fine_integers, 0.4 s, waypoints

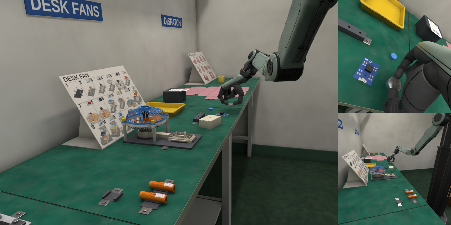R 403 -573 835, 0 0 -100, 97 -25 0, 13, tips 22 33 129, 24 77 131, 8 54 76, -13 50 68. Base. Camera 180 750 1156, 38 -89 -25, -92 -38 -6
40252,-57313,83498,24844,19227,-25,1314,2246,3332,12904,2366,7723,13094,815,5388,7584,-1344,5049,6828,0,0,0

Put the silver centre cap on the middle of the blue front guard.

44944,-48955,86023,24454,19792,-39,0,2240,3576,12744,2441,7228,12916,815,5399,7525,-1340,5002,6861,-1,1,-4
